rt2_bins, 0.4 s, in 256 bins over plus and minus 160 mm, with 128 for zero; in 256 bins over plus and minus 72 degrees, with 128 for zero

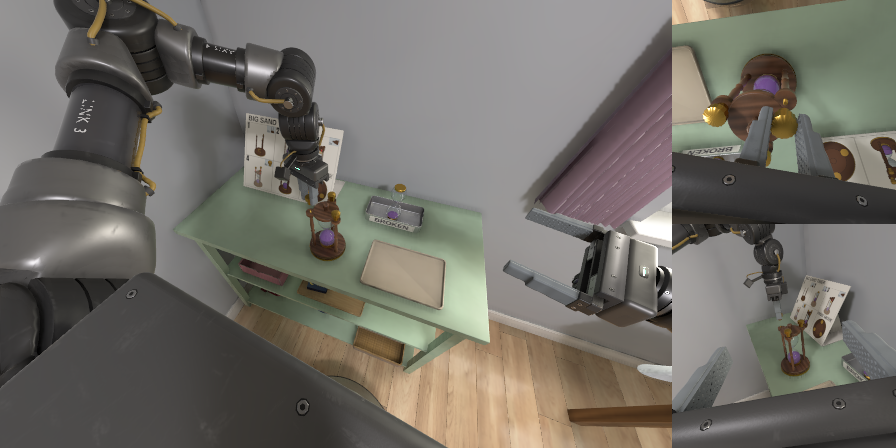R 427 -134 1184, 25 97 -7, 97 -24 8, 110. L 501 302 1038, 0 0 -100, 26 97 0, 24. Camera 120 34 1452, 59 29 -75, 44 -90 0

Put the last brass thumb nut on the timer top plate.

0 128 128 128 128 128 128 0 127 129 117 128 128 128 205
